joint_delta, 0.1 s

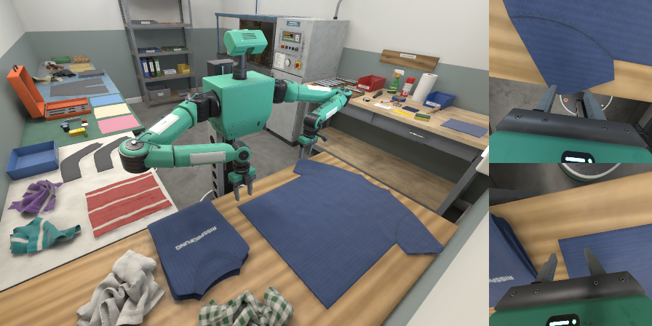R joints 82 59 -94 132 -110 83 -105, 449 -235 886, 16 -1 -99, 0 100 -1, 55. L joints 81 63 -94 140 79 -86 78, 366 239 885, -1 0 -100, 0 -100 0, 55. Torso joints 600. Base. Camera 1022 -647 1555, -66 48 -58, 57 82 3

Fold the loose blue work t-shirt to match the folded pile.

R497495481498479486509496 L487503490499479510498500 B500500500
